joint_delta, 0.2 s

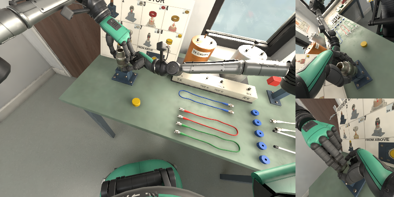R joints 96 48 -109 103 123 10 35, 582 2 76, 1 94 -35, 100 -1 1, 21, tips 18 23 124, 17 74 125, 6 45 62, -10 43 56, -22 42 50. L joints 102 12 -84 48 121 -91 -87, 587 10 115, 1 0 -100, 55 84 1, 42, tips 16 -18 124, 25 -75 126, 6 -75 126, -10 -43 56, -22 -42 51. Torso joints 156. Base. Camera 182 -16 420, 52 -13 -84, -17 -98 4

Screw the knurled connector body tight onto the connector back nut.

R498500503498498498502485t505536486i503467489m500500500r500499500l501500500 L495623489703459690789507t500505500i499496500m500496500r500501502l501501502 B500500500
